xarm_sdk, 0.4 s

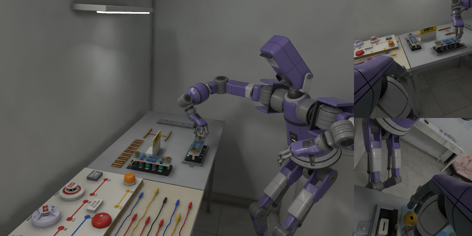R 411 -333 909, -1 2 -100, -47 88 3, 32, tips 15 23 125, 24 71 126, 6 71 125, -10 40 66. L 361 297 1062, -27 -32 -91, -76 65 0, 96, tips 15 12 123, 21 -106 124, 4 -106 125, -13 -107 122. Base. Camera 1234 985 1582, -42 -84 -35, -90 43 5
right.set_servo_cartesian([410.9, -333.4, 909.5, 178.5, -0.1, -152.0])
right.set_gripper_position(286)
right.move_thumb(15.2, 23.4, 124.5)
right.move_index(23.7, 70.8, 125.8)
right.move_middle(6.1, 70.7, 124.9)
right.move_ring(-10.0, 40.5, 65.9)
left.set_servo_cartesian([361.2, 297.1, 1061.9, -179.9, -24.9, -130.2])
left.set_gripper_position(850)
left.move_thumb(15.0, 12.0, 123.1)
left.move_index(21.1, -105.7, 124.2)
left.move_middle(4.0, -106.2, 125.3)
left.move_ring(-12.5, -106.9, 121.5)
base.move(0.0, 0.0, 0.0)

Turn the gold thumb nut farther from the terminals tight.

right.set_servo_cartesian([411.5, -334.4, 908.6, 178.5, -0.4, -112.8])
right.set_gripper_position(287)
right.move_thumb(15.3, 23.3, 124.5)
right.move_index(23.9, 71.4, 125.0)
right.move_middle(6.1, 70.7, 125.0)
right.move_ring(-10.0, 40.5, 65.5)
left.set_servo_cartesian([360.9, 297.4, 1062.5, -179.9, -25.0, -130.2])
base.move(0.1, -0.1, 0.0)
